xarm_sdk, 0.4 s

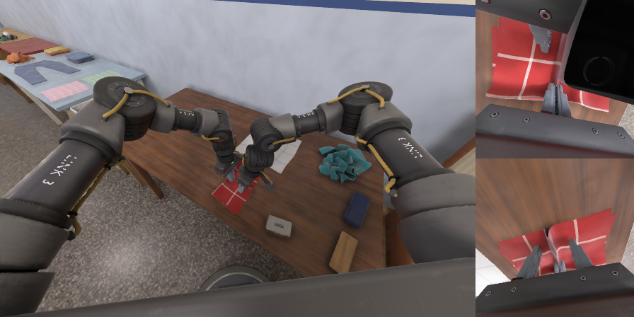R 475 -73 150, 13 16 -98, -76 66 0, 54. L 524 -20 136, -10 -12 -99, -76 65 0, 3. Base. Head -6 49. Camera 128 -7 716, 66 -7 -75, -10 -100 0
right.set_servo_cartesian([474.6, -72.9, 150.0, 179.9, 11.8, -131.0])
right.set_gripper_position(417)
left.set_servo_cartesian([524.0, -20.1, 135.9, -180.0, -9.0, -130.6])
left.set_gripper_position(20)
base.move(0.0, 0.0, 0.0)
head.move(-5.7, 48.8)

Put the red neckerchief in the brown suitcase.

right.set_servo_cartesian([474.5, -73.3, 134.0, 179.6, 12.2, -131.0])
left.set_servo_cartesian([524.0, -20.3, 134.3, -179.9, -9.0, -130.6])
left.set_gripper_position(0)
